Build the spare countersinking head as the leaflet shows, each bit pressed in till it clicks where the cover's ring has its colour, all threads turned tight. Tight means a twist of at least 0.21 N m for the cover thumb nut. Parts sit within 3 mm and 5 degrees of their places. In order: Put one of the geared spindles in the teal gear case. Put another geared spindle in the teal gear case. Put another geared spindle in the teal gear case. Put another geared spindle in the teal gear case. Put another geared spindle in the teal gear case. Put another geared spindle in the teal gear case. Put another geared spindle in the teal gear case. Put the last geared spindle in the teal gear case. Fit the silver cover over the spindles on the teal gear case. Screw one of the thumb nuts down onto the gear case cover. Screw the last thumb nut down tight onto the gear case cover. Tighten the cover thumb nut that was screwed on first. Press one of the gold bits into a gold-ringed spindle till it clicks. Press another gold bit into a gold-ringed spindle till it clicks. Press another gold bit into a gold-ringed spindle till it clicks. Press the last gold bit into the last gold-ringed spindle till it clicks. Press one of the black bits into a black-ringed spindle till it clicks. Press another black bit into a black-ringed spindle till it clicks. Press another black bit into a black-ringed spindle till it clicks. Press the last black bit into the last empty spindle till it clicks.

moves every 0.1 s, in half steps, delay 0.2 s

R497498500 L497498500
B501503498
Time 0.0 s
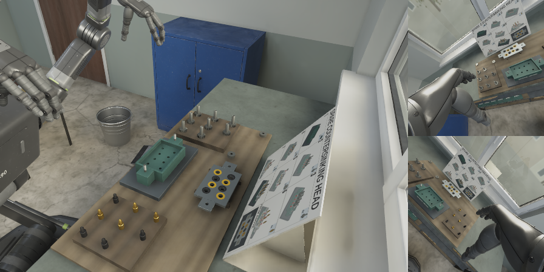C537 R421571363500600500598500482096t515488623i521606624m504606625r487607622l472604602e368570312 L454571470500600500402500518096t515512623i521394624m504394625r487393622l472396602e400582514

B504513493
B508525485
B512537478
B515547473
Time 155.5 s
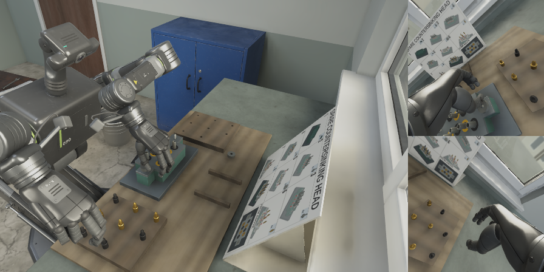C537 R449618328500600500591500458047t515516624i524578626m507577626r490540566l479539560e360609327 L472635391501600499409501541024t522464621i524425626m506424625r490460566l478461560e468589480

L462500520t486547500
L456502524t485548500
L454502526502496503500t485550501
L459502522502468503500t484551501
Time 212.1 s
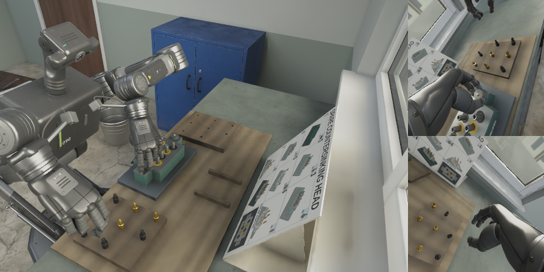C537 R452619336500600500591500458026t516526625i524567626m506567626r490540566l479539560e363608328 L464636395500600500455500589020t520474625i526438626m503440625r490457556l478458551e475595493

R540512607500502500500t500506498i500495498m500495498r500500498l500500499e557472518 L504452512t499504500i500494500m500494499r500501501l500501501
R538526601t500501500i500499500m500499500r500501500l500501500 L525448541500494500500t497507500i499491500m501489499r500500503
R534544591500502500500t499501500i500502500 L547460572500486500500t497505501i498493501m502490501r500502506l501502505
R527570572500502500500r500500501 L562474596500480500500t497502500i498496500r500501504l501501504
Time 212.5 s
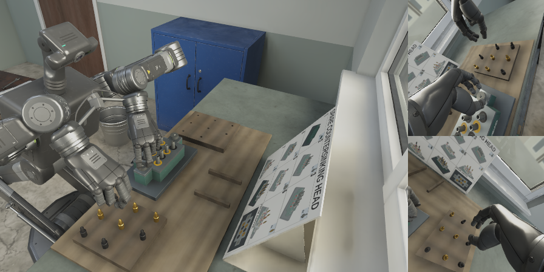C537 R459622356500600500590500457018t516530624i524563625m506563624r490540565l479539559e372602331 L464629397500600500455500589029t519477624i526432625m503434624r490458557l478459551e474593495

R518584549i500501500 L566484601500480500500t498500500r500503504l501502504e507506589
R509584526l500499500 L567486602500480500500m501499500r500502503l501502503e500504596
R501570509 L564486602502480499500r500501503l501501503e497508591
R498554501 L564486602502480499500t499500500
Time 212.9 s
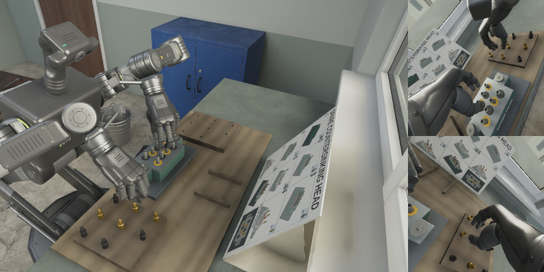C537 R464637366500600500590500456021t515529624i524565625m506565625r490540566l479539560e378606331 L477626416500600499443500582036t516479624i524428625m505428625r490460563l479462556e475593513

R497544502 L564488602500480500500r500500502
R498524501 L567488602500478500500r500500502l500499501
R498508501 L567486602500478500500e486522577
R498498501 L566486601503480500500e483520572
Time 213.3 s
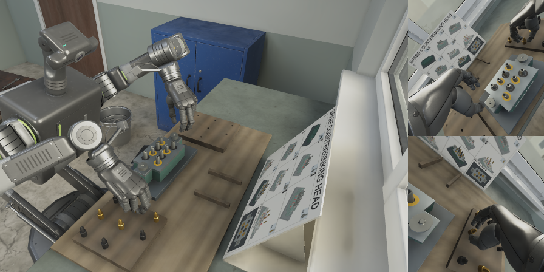C537 R464647367500600500590500456021t515529624i524565625m506565625r490540566l478539560e378610330 L492623438500600499431500572037t515479624i524428625m506427625r490460566l479461559e474598530

L565486603503480500500l500500501e481520566
L566488601502480499500e481520558
L567488602500478500500e482522553
L566486601500480500500e481520548
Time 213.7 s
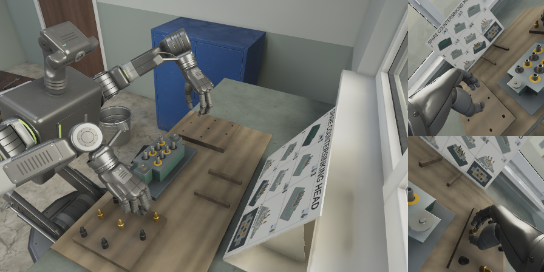C537 R463647367500600500590500456021t515529624i524565625m506565625r490540566l478539560e378610330 L503621456500600500423500563037t515479624i524428625m506427625r490460566l479461560e470602544

L564486599500480500500
L562486596502480499500
R498498501500502500500 L559488591502480499500
L546490573502484499500
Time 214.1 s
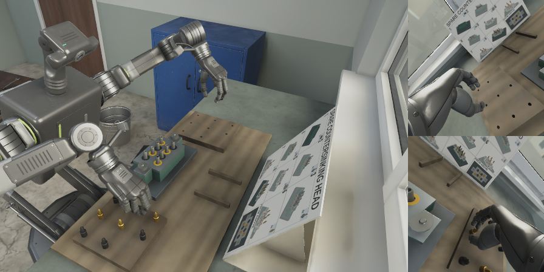C537 R463646367500600500590500456021t515529624i524565625m506565625r490540566l478539560e378610330 L516619476500600499414500552037t515479624i524428625m506427625r490460566l479461560e466606553

L533492553500490500500
L516494528
L504496509502498499500
hold
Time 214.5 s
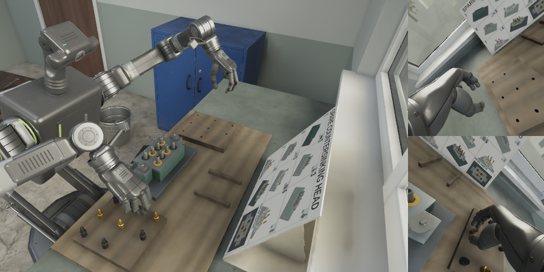C537 R464646367500600500590500456021t515529624i524565625m506565625r490540566l478539560e378609330 L524618487499600500411500545037t515479624i524428625m506427625r490460566l479461560e465608556

hold
hold
R497498500
hold
L495496496
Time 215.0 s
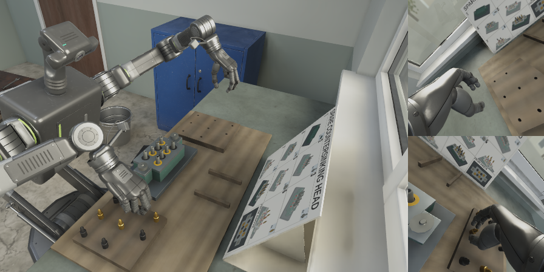C537 R464646367500600500590500456021t515529624i524565625m506565625r490540566l478539560e378609330 L524618487500600500410500544037t515479624i524428625m506427625r490460566l479461560e465608556

R499500498
hold
hold
R497498500
hold
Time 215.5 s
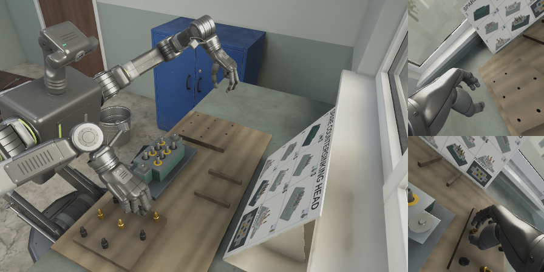C537 R464647367500600500590500456021t515529624i524565625m506565625r490540566l478539560e378610330 L523618487500600500410500545037t515479624i524428625m506427625r490460566l479461560e465608556

Rt500505500i500496500m500495500
R497500500
Ri500495500m500495500
Rt500504500i500495500m500495500
Rt500504500i500495500m500495500
Rt500499500i500495500m500494500
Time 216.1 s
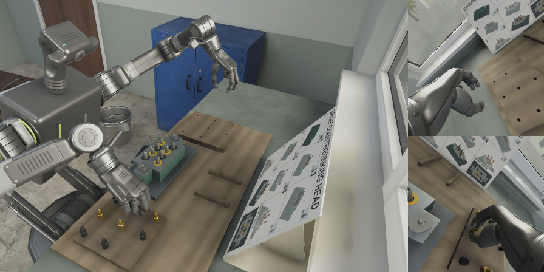C537 R463647367500600500590500456011t515533624i524559625m506559626r490540566l478539560e378610330 L523618487500600500410500545037t515479624i524428625m506427625r490460566l479461560e465608556

Rt500499500i500495500m500500499
Ri500495500
Rt500504499i500499500m500498499
Rt501509498i499499499m500494499r500500498l500501499
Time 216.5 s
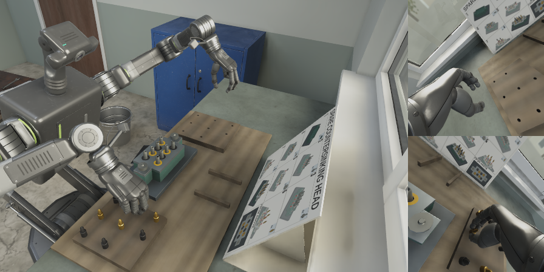C537 R464647366500600500590500456009t515532625i524554626m506557625r490540566l478539560e378610330 L523618487500600500410500545037t515479624i524428625m506427625r490460566l479461560e465608556

R497494500t501510498i499499499r500500497l501500497
R497486500t501510497i499497498
R497472500i499496498m499494497r500500497l501501497
R498454501r500500497l501500497
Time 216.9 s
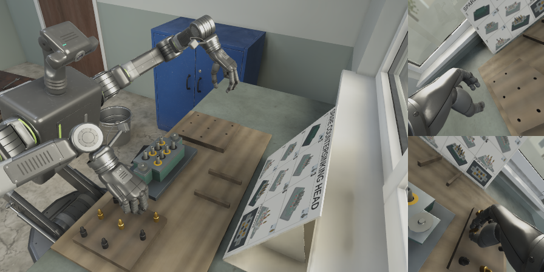C537 R463646366500600500590500456007t515534625i524555626m507556626r490540564l479539557e378609330 L523618487500600500410500545037t515479624i524428625m506427625r490460566l479461560e465608556

R498432501e504468512
R498414501r500500497l500500498e505460516
R501400512 Le497494500
R506396528r500501497l500501498
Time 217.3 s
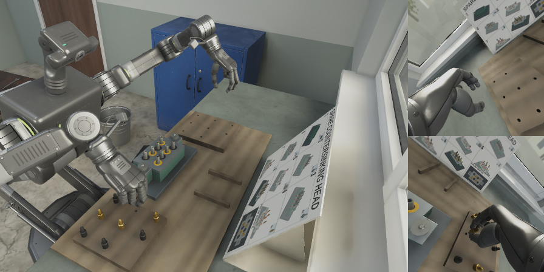C537 R463634367500600500590500456006t515534624i523554625m506555626r490540561l479539555e378604332 L523618487500600500410500545037t515479624i524428625m506427625r490460566l479461560e465608556

R516404555
R523434582
R528462603t499508497i500497499r500501499l500501499
R531482611 L500500500
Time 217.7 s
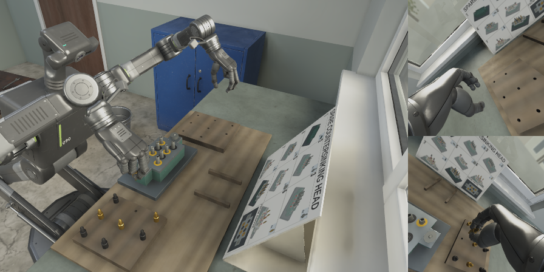C537 R467616379500600500590500456006t515534624i523554625m506555626r490541558l479540553e386594339 L523618487500600500410500545037t515479624i524428625m506427625r490460566l479461560e464607556

R529504608
R526524597t499508498r499501499e558480552
R518538573
R508544539 L496496498
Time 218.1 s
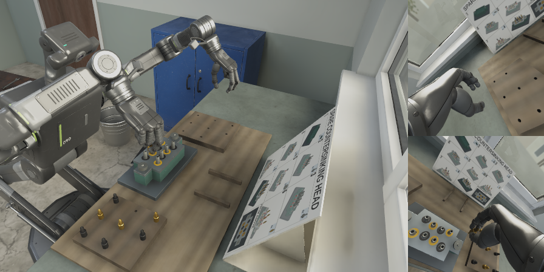C537 R472617397500600500590500456006t515534624i524554625m506555626r490541557l478541552e398588350 L524618487500600500410500545037t515479624i524428625m506427625r490460566l479461560e465607556

R500538510t500509498m500493497r500501499l500501499
R497520500
R496506498r500501499
hold
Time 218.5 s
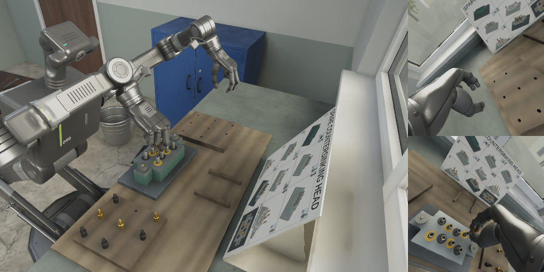C537 R474625402500600500590500456006t515534624i524554625m506555626r490542556l478542551e402589352 L524618487500600500410500545037t515479624i524428625m506427625r490460566l479461560e465607556

hold
hold
hold
R497500500493500497500t500513496i499496499m500491495
R497504502488500497500t500515495m499490495
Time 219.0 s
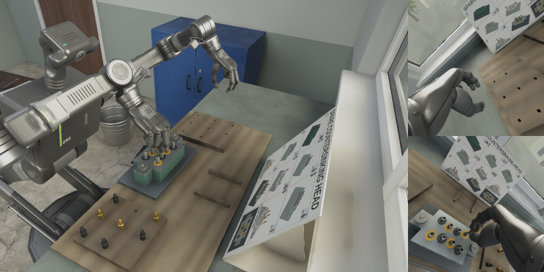C537 R474625402500600500590500456006t515534625i524554625m506555626r490543556l478542551e402589352 L524618487500600500410500545037t515479624i524428625m506427625r490460566l479461560e464607556

R495508504i498495498
R497510502t500515495m499490495
R497514500t500514496
R496518498
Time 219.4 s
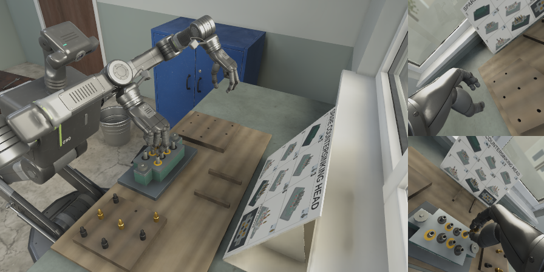C537 R473626403501600495590496456005t515535624i523553625m505555625r490543556l478542551e402588353 L524618487500600500410500545037t515479624i524428625m506427625r490460566l479461560e464607556

R494522499
R496526501t500516495
R496526501t500518493i499495498m499489494
R496528501t500520492i499494498m499488494
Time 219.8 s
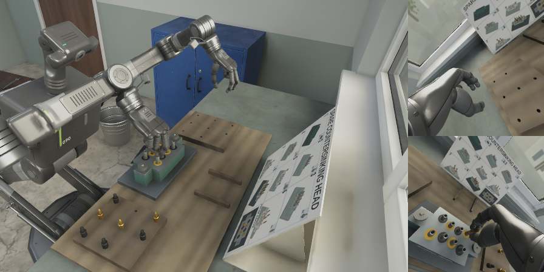C537 R473629403502600495589496456005t515534625i523553624m506555625r490543556l478542551e403590352 L523618487500600500410500545037t515479624i524428625m506427625r490460566l479461560e464607556

R496522501
Rt500518493
R496506498t499517494m501488494
R499500498
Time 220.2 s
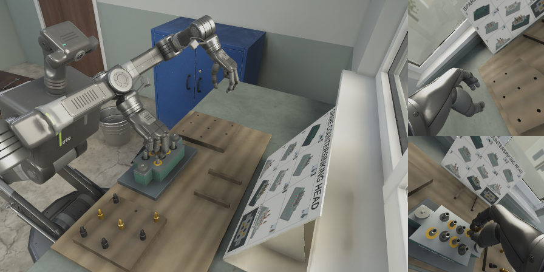C537 R473631403502600494590496456002t516537623i524553625m504555625r490543556l478542551e403590352 L523618487500600500410500545037t515479624i524428625m506427625r490460566l479461560e465607556

R499498498
hold
hold
hold
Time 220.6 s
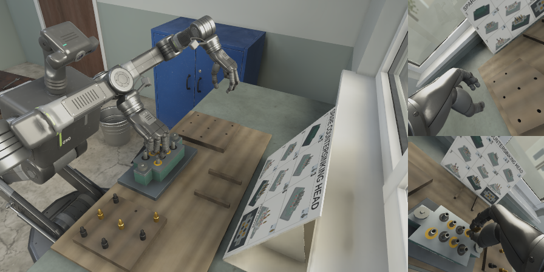C537 R473631403501600495590496456003t516536624i524553625m506555625r490543556l478542551e403590352 L524618487500600500410500545037t515479624i524428625m506427625r490460566l479461560e465607556

hold
R497498500t499509497i499497499m500493497
R497496500t500499500i500499500m500499500
R497490500i500501500m500501500
R499484498t500499500i500502500m500501500
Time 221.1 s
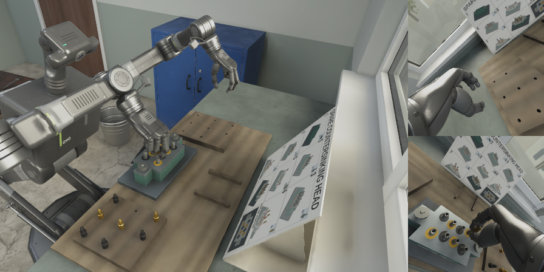C537 R473631403501600495590497456004t516536624i524554625m506556625r490543556l478542551e403590352 L524618487500600500410500545037t515479624i524428625m506427625r490460566l479461560e464607556

R500470497499500498500t500499500i500502500m500502500
R500460497t500498500i500503500m500502500
R499466498t499495500i500508500m500507499r500500503l501498502
Rr500499504l500499503
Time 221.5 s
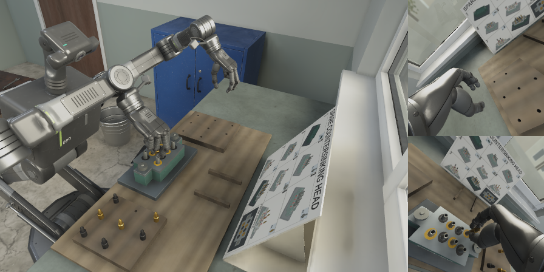C537 R474627402502600494590496456009t516533624i524556625m506558626r490543556l478542551e402589353 L524618487500600500410500545037t515479624i524428625m506427625r490460566l479461560e464607556

Rt499498500m500504500r500497505l501498506
Rr500498506l500499504
Rt500501500r500500504
Rt500506500i499495500m500495500r500500504l500499504
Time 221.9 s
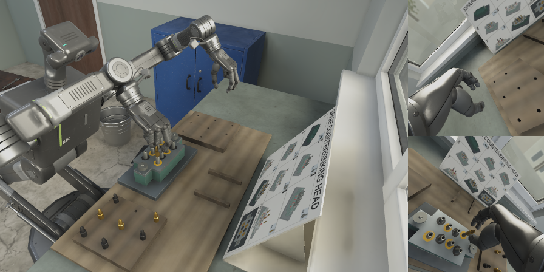C537 R474624402502600494590496456020t515529624i524563625m506564625r490541561l479540555e402588353 L524618487500600500410500545037t515479624i524428625m506427625r490460566l479461560e464607556

R494500499t500505500r500500503
R493500500t500505500i500495500m500495500
Rt500504500i500495500m500495500
Rt500504500i500495500m500495500
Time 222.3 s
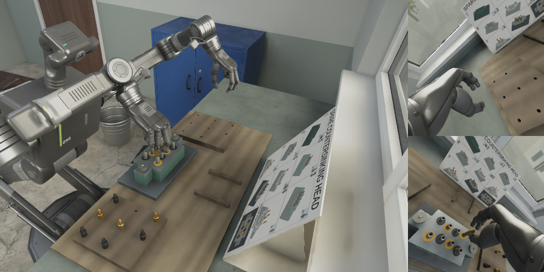C537 R473624402502600494590496456011t515534624i523559625m506560625r490540566l478539560e402588353 L524618487500600500410500545037t515479624i524428625m506427625r490460566l479461560e464607556

Rt500504500i500494500m500495500
R497502500t500504500i500494500m500495500
R497508500t500501499i500499499m500499499
R496514498t500505498i499498498m500498498r500500499l501500499
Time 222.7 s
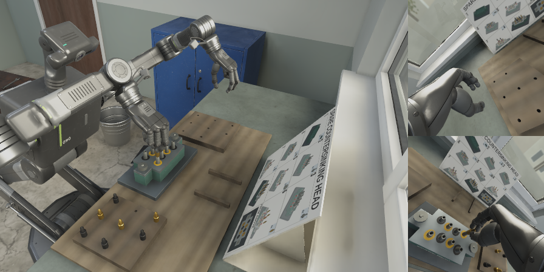C537 R473625403502600494590496456002t515537625i524554626m506554626r490540566l478539560e402588353 L524618487500600500410500545037t515479624i524428625m506427625r490460566l479461560e464607556

R496516498t501508497i499498498m500497498r500500497l501500497
R496518501t501509497m500497499
R496520501t501509497i499497499r500500497l501500497
R496520501t501510497m500497499r500500497l501501497
